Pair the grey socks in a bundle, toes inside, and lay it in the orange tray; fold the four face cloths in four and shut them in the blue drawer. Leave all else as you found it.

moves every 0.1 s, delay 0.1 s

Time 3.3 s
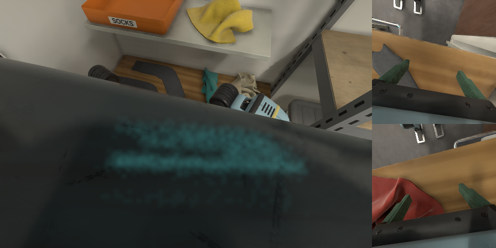C564 R530648317499600500404499527110e591595269 L434647335500600499403500526110e392603272 E515564

hold
E498490
E494464
E489432
E485405
E483395
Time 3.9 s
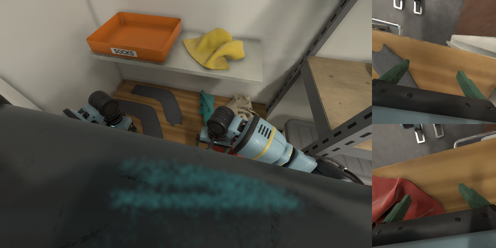C550 R526652314499600500403499523110e590600269 L430651328500600499402500522110e391608264 E513550

E485405
E489434
hold
hold
hold
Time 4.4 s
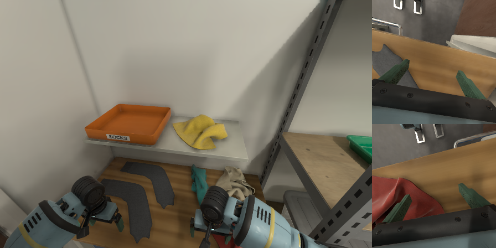C530 R521660312499600500401499517110e587608271 L424659320500600499401500516110e389616254 E510530

hold
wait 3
E500512
E500534
E500555
E500559
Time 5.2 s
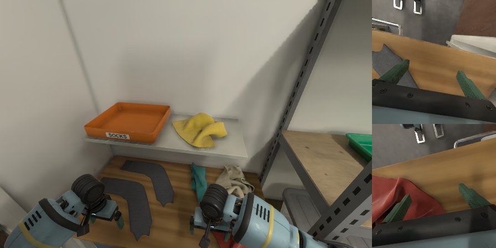C535 R521658313499600500401499517110e587606271 L424657321500600499401500516110e389614254 E510534

E500543
hold
hold
hold
hold
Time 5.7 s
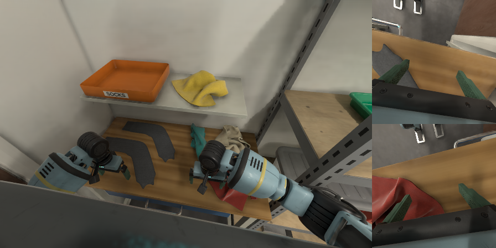C545 R521654315499600500401499517110e587602273 L424653323500600499401500516110e389610256 E510545

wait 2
E499499
E485497
E458493
E425489
E394484
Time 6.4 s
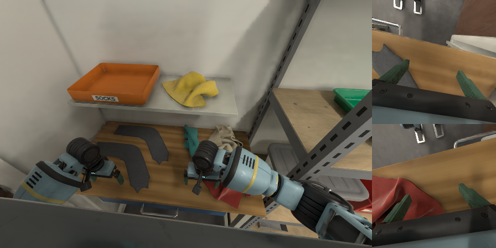C544 R509655316499600499400499502110e580602285 L411654310500600499400500501110e386610239 E501544

E370480
E358478
E359478
E371480
E395484
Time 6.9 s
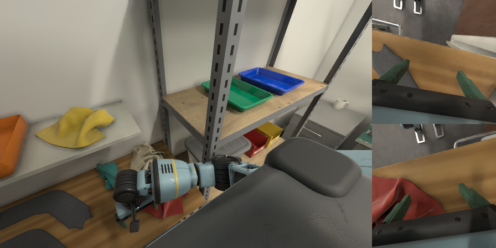C537 R447657297500600499424499435110e521605321 L379656227500600500425500434110e408613157 E459537

E428489
hold
hold
hold
hold
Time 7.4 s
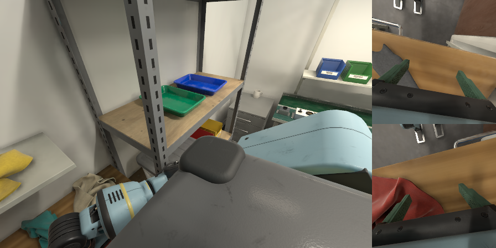C535 R431658281500600499443499418110e497606323 L383657196500600500444500417110e428614136 E445535

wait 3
E504500
E519500
E543500
E572500
E600500
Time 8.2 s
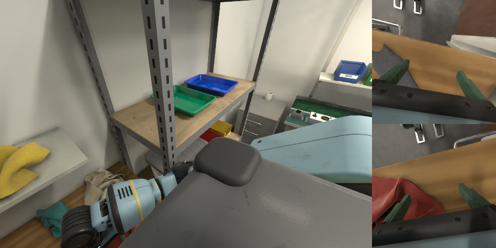C535 R441658291500600499431499428110e512606322 L380657215500600500432500427110e415614148 E454535

E624500
E644500
E658500
E666500
E667500
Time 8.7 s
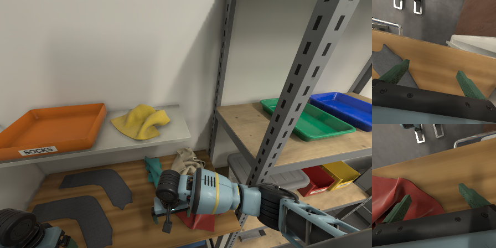C535 R504658315499600499400499497110e576606287 L407657304500600499400500496110e385614231 E499535

E662500
E650500
E632500
E610500
E583500
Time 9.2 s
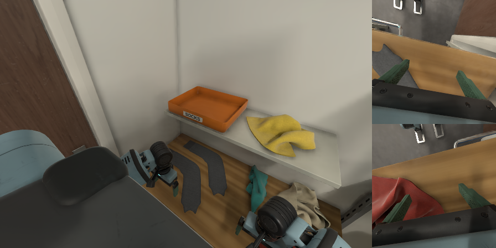C535 R567658286499600500428499570110e598606215 L492657348500600500428500569110e424614313 E544535

E553500
hold
hold
hold
hold
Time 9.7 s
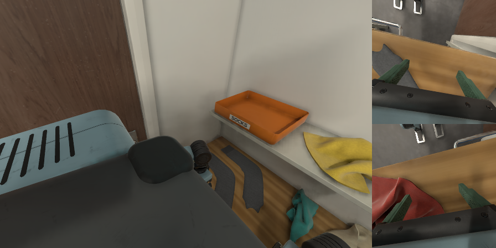C535 R577658273499600500442499582110e594606198 L514657348500600500442500581110e442614326 E555535

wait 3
E490503
E465510
E432520
E403529
E387534
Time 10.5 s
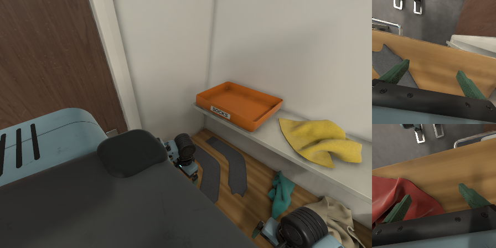C539 R564656290499600500425499566110e598604221 L485656348500600500424500565110e420612310 E541539

E389533
E408527
E441518
hold
hold
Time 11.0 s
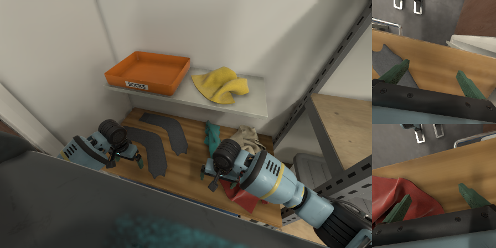C547 R530653313499600500404499527110e591601265 L434652330500600499403500526110e392609268 E516547

hold
hold
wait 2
R497499502501498500460 L501499505502499500460
R493498505503496500460 L502499511504499499460
R489497509504493501460 L503498519506498499460
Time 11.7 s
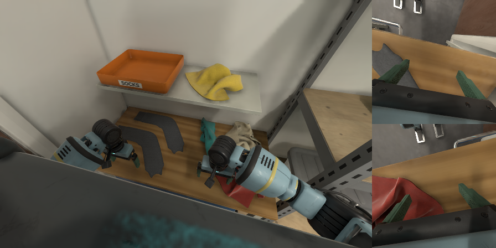C547 R528653314499600501403499524102e590601267 L433652331500600502403500524097e392609267 E515547

R486497512505491501460 L503497526508497499460
R484496515507489501470 L504497530509497498500
R482496516507488501500 L504497533511497498500
R483496515507488502500 L503496534511496498500
R483496515508488502500 L503496535511496498500
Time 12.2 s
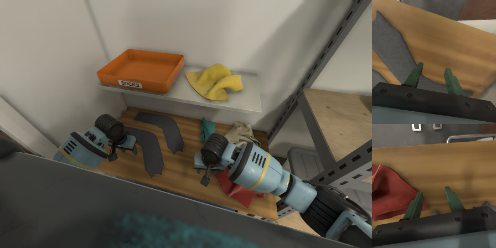C547 R520651321496599512400495504050e585599270 L435651347502598518402499518050e396610272 E515547

R484497516508488501500 L503497536511497498500
R484498515507488501500 L503498536511497498500
R484498515507489501500 L502498536511496498500
R486499515507492501500 L502499535511495499500
R486499514506494500500 L501499536510494499500
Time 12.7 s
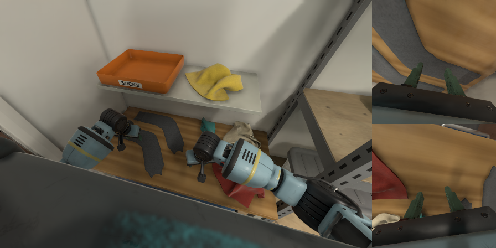C547 R511650329489597524402494482050e581597274 L436650367504593538401500511050e402611278 E515547

R487500515505496499500 L500499537509494499500
R487499515506497500500 L499499538510494500500
R488499514506497500500 L499499537510494500500
R489499514505496500500 L499499537509494500500
R489500514505496499500e491494506 L498499537509495500500
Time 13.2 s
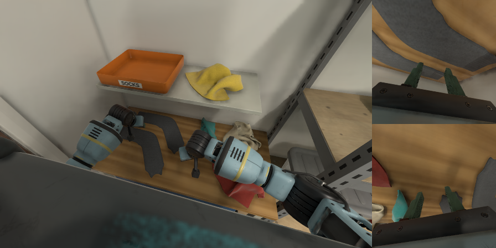C547 R503649337488594533404497474050e574595276 L436649387499584554400499499050e411610287 E515547

R490500513505497499500 L498500534508495500500
R492499511505498500500 L498501528507495500500
R495499507503498500500 L498500521506497500500
R497500504502499500500 L499500513504498500500
R499500503 L499500506
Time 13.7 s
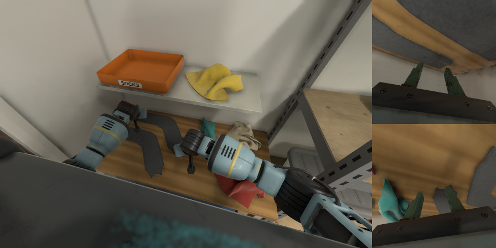C547 R499649343487591539405500469050e570594278 L435649402495577563400500492050e418608294 E515547

hold
hold
L500500500
hold
L502500500 B500501500
L504500499 B500504500
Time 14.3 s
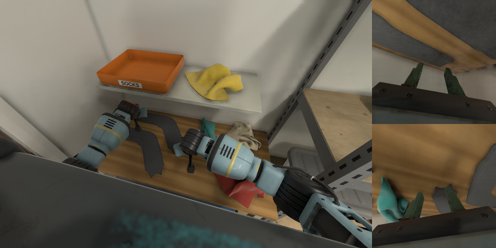C547 R499649343487591540405500469050e570594278 L435649403494577564400500491050e418607294 E515547

L506500498 B500507500
L508501497 B500509500
L510501497 B500511500
L512500497 B500512500
L513500497 B500514500
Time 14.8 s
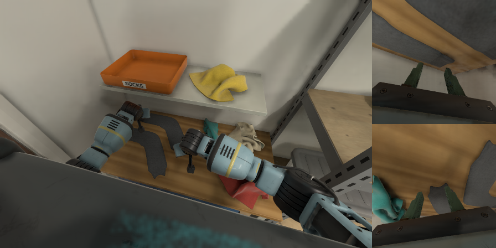C547 R499649343487591540405500469050e570594278 L440649402494577564400500491050e421609293 E515547

L514500496 B500515501
L514500496 B500515501
L513500497 B500514500
L514500497 B500513500
L513500497 B500512500
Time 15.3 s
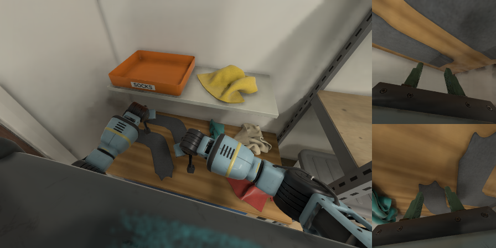C547 R499649343487591540405500469050e570594278 L448650400494577564400500491050e425610293 E515547

L510500497 B500511500
L507500498 B500509500
L506500498 B500506500
B500503500
hold
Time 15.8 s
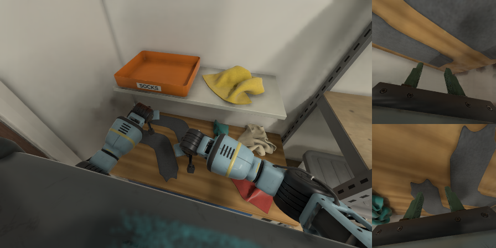C547 R499649343487591540405500469050e570594278 L452650399494577564400500491050e427611292 E515547

L501499500
hold
hold
R501500503 L500500502
R502500506 L499500504
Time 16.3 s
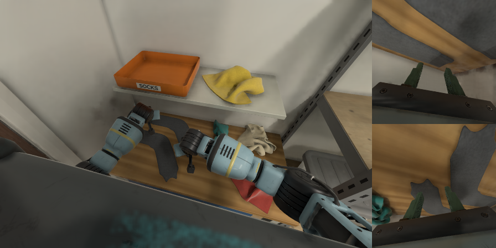C547 R499649344487591540405500469050e570594278 L452649399494577564400500491050e427611293 E515547

R503500509 L499501506499499500500
R504501511 L499502507499498500500
R505502513 L499502508500498500500
R505504513 L499503509499498500500
R504504512 L499504508499498500500
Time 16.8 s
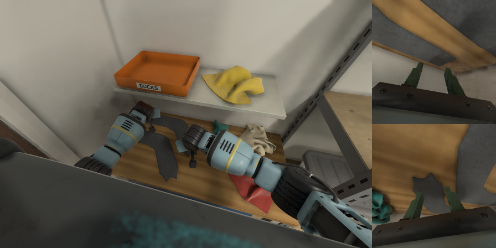C547 R501650350487591540405500469050e568592279 L451651403492578563401500488050e430608297 E515547

R504505511 L499504508
R504506510 L498505506499498500500
R503506508 L499505506
R502506507 L499506505499498500500
R502507506 L499507504
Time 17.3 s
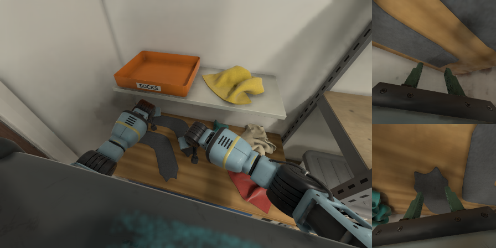C547 R503654355487591540405500469050e565592280 L451654407490579561401500485050e433606300 E515547

R502508504 L499506504500498500500
R501508503 L499507502
R500508502 L499508501
R500507501 L499508501
R501506500 L499506501
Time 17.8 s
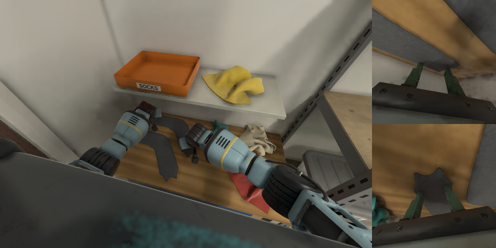C547 R504658357487591540405500469050e563592280 L450658408489579561401500483050e435605301 E515547

R501504500 L500503501
R501504500 L500502500
hold
hold
hold
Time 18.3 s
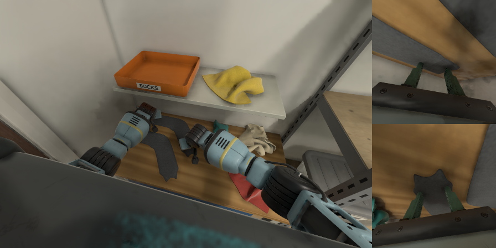C547 R504658357486590540405499469050e563592280 L450659408489579561401500483050e435604302 E515547

hold
hold
R501503500500500499500 L500501501
hold
L500501501
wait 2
R501503500500500499497 L500501500499499500497
hold
R501503500500500499497 L500501501500500500497
hold
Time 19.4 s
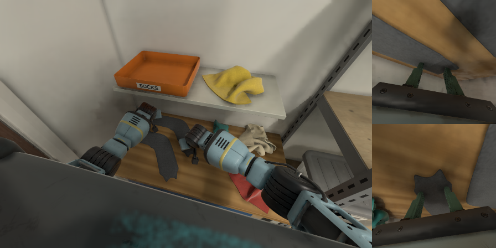C547 R503658357486590541405500469044e563593280 L450659408489579561402500482044e436604302 E515547

R501503500500500500497 L500501500500500500497
hold
R502503500499501499497 L500501501500500500497
hold
R502503501500500499497 L500501500499500500497
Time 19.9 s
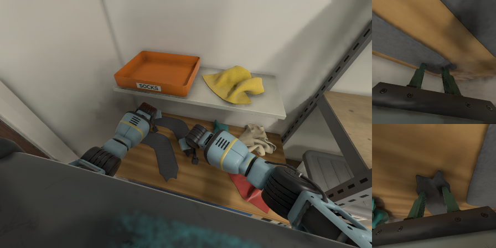C547 R503658357487590540405500469038e563592280 L450659408489579561402500483038e436604302 E515547

hold
R502503500500500500497 L500501501500500500497
hold
R501503500499500499497 L500501500500500500497
hold
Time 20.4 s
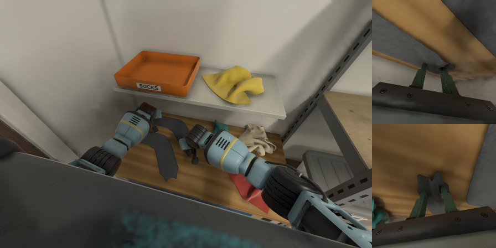C547 R503658357486590541405499469030e563593280 L450659408489579561402500483030e436604302 E515547

R501503500500501499497 L499501501500500500497
hold
R501503500500500500497 L500501501500500500497
hold
R502503500499500499497 L500501500500500500497
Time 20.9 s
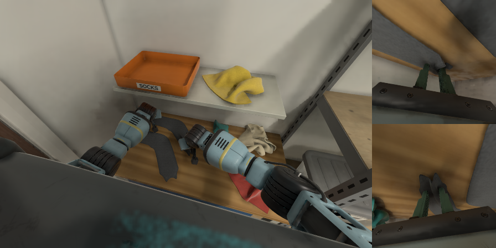C547 R503658357486590541405500469024e563593280 L450659408489579561402500483024e436604302 E515547

hold
R501503500500500500497 L500501501500500500497
hold
R502503500500500500497 L500501500499500500497
hold
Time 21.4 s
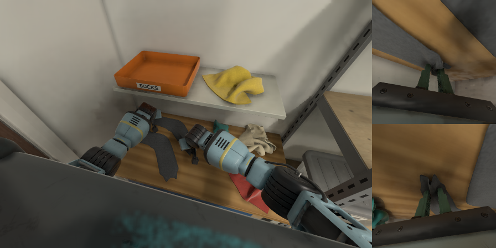C547 R503658357486590541405500469016e563593280 L450659408489579561402500483015e435604302 E515547

R501503500499500499497 L500501501500500500497
hold
R501503500500501500497 L500501501500500500497
hold
R501503500500500499497 L500501500500500500497
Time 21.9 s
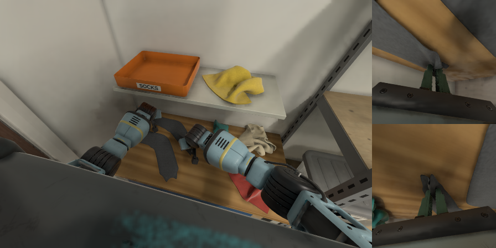C547 R503658357487590541405500469010e563593280 L450659408489579561402500483009e436604302 E515547

hold
R501503500499500500500
hold
hold
L500501501500500500508
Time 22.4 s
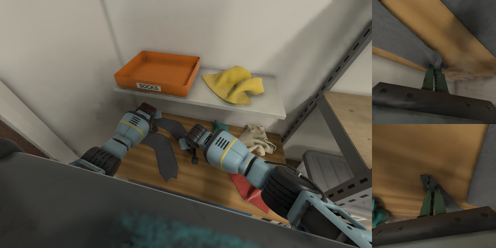C547 R504658357487590540405500469005e563593280 L450659408489579561402500483005e435604302 E515547

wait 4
R500499499500500500497 L499498500500500500505
R500496499 L498495499
R499491498 L497489498
R497486496 L496485496
R495484494e506494503 L496485494
R494484493500500500505 L495485492
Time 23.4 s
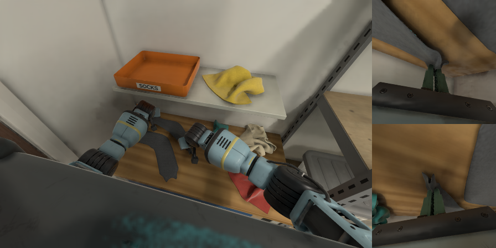C547 R503653355487590541405500469003e565591280 L449653407489578561402500483005e432606299 E515547

R493484491 L493483492
R493484490499500500505 L492484491
R492485489 L492485490
R491487489 L491488488
R490491488 L490492487
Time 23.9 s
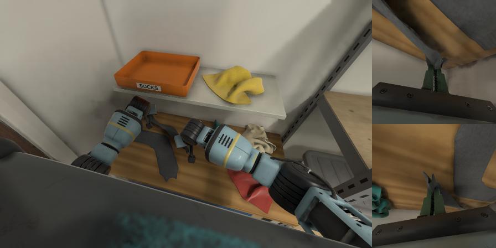C547 R499644350487591540405500469004e567590281 L445644402489578561402500483005e425609295 E515547

R489494487 L489495487499500500500
R488497485 L488497486
R488498484 L489499485
R487499484 L487500484
R487499484 L487499485
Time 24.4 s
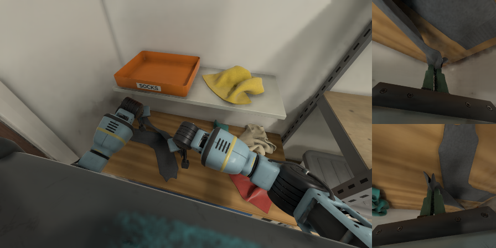C547 R492641342487591540405500469004e566592280 L439642394489579560401500483005e418612288 E515547

R488501484e496502499 L488500485
R489503485 L489502486
R489505487 L489506487
R490509487 L490510487
R491511489 L491512489e489502488
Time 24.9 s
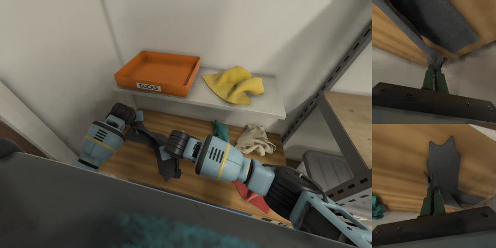C547 R486643334487591540405500469004e563594278 L432643386489579561401500483005e412614281 E515547

R493511491 L493511491
R495509494 L495509494
R497506496 L497506496
R499503498 L498504498
hold
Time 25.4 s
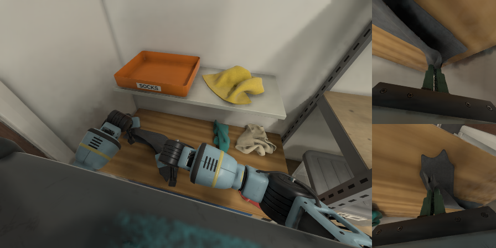C547 R483647331487591540405500469004e561596277 L429648382489579560401500483005e409615277 E515547

hold
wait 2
R500502499 L500502500
R499504499 L500504500
R499507499 L500507499
R499509499 L499509498
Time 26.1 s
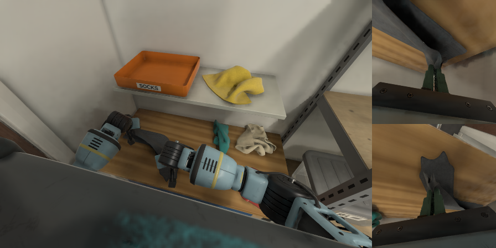C547 R483649330487591540405500469004e561597276 L429649382489579560402500483005e409615277 E515547

R498510498 L498510497
R497510497 L498511497
R497510496 L497511497
R498510496 L497510497
R498509496 L497508497
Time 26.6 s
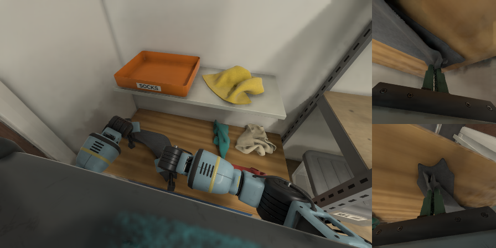C547 R482654329487591540405500469004e559599274 L428655380489579560402500483005e409616274 E515547

R497507496 L497508497
R497505497 L498506497
R498504498 L499503498
hold
hold
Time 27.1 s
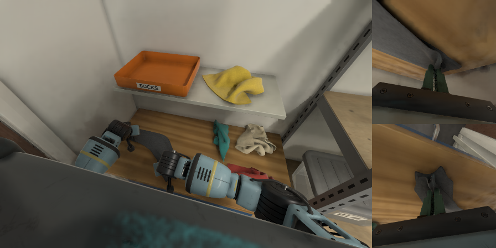C547 R481657327487591540405500469004e558600273 L427658379489579561402500483005e409616273 E515547

hold
hold
R500500500500500500540 L499501500500500499540
R500500500500500500540 L500501500500500499540
R500500500500500500540 L500500500500500500540
R500500500500500500526 L500500500500500500527
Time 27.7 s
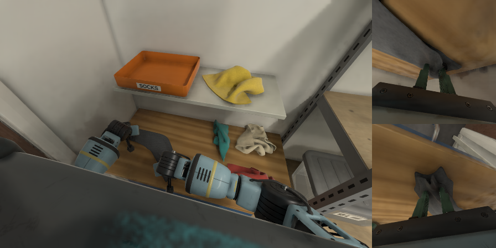C547 R480657327487591540405500469040e558600273 L427658379490579561402500483038e409616273 E515547

hold
hold
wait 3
Le505503499
Le514508496
L501500500e522510495
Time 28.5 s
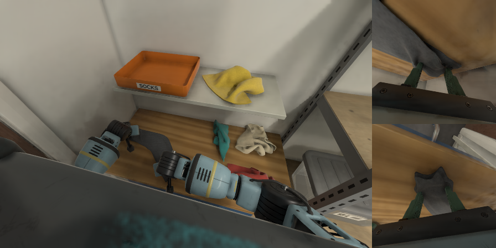C547 R480657327487591540405500469052e558600273 L427658379490579561402501483050e411618272 E515547

Le525510495
Le525509496
hold
hold
hold
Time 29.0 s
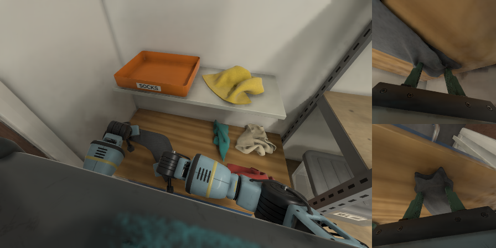C547 R480657327487591540405500469052e558600273 L427658379490579560401501483050e420621270 E515547

R502494498 L501494499
R504487495e508496504 L503487498
R506481493e512494505 L505481496
R509479491500501500500 L507479494500501501500
R514485489498503500500 L511483490498506502500
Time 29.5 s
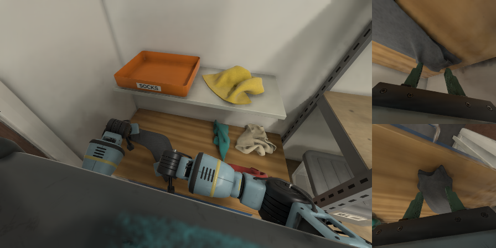C547 R483651325487591540405500469052e563599275 L429652378490579561401500483050e420621270 E515547

R520495488495506499500 L515489487496511502500
R525499487494507499500 L516493484495513502500
R527499486495507500500 L518494481494513502500
R530499486495507500500 L520495479494513502500
R533500486494508499500e525502494 L520496478495514503500
